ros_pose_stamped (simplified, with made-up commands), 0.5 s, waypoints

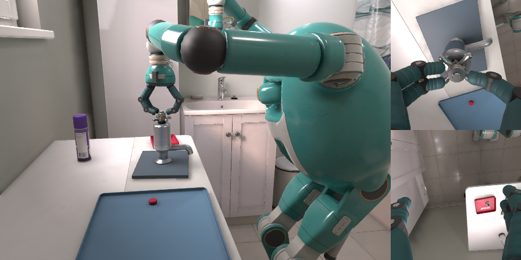R 275 -343 329, 0 0 -100, 0 100 0, 126, tips 0 -75 146, 12 74 147, -12 74 147. L 492 24 165, 0 0 -100, -92 39 0, 28, tips 0 23 129, 12 -21 131, -12 -21 131. Base. Camera 469 931 374, -8 -96 -28, -100 9 0
right_pose: {position: {x: 0.2750, y: -0.3430, z: 0.3293}, orientation: {x: 0.001, y: 1.000, z: 0.000, w: 0.001}}
right_gripper: {position: 0.1261}
right_thumb: {thumb_x: 0.0000, thumb_y: -0.0749, thumb_z: 0.1456}
right_index: {index_x: 0.0115, index_y: 0.0736, index_z: 0.1467}
right_middle: {middle_x: -0.0115, middle_y: 0.0736, middle_z: 0.1467}
left_pose: {position: {x: 0.4918, y: 0.0238, z: 0.1649}, orientation: {x: 0.552, y: -0.834, z: 0.003, w: 0.000}}
left_gripper: {position: 0.0276}
left_thumb: {thumb_x: 0.0000, thumb_y: 0.0235, thumb_z: 0.1289}
left_index: {index_x: 0.0115, index_y: -0.0213, index_z: 0.1309}
left_middle: {middle_x: -0.0115, middle_y: -0.0212, middle_z: 0.1308}
base: {forward: 0.0000, left: 0.0000, turn_left: 0.000}

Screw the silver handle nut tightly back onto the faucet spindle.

right_pose: {position: {x: 0.2750, y: -0.3430, z: 0.3291}, orientation: {x: 0.001, y: 1.000, z: 0.000, w: 0.001}}
left_pose: {position: {x: 0.4926, y: 0.0243, z: 0.1650}, orientation: {x: 0.908, y: -0.418, z: 0.003, w: 0.001}}
left_gripper: {position: 0.0286}
left_thumb: {thumb_x: 0.0000, thumb_y: 0.0234, thumb_z: 0.1299}
left_index: {index_x: 0.0115, index_y: -0.0220, index_z: 0.1309}
left_middle: {middle_x: -0.0115, middle_y: -0.0220, middle_z: 0.1308}
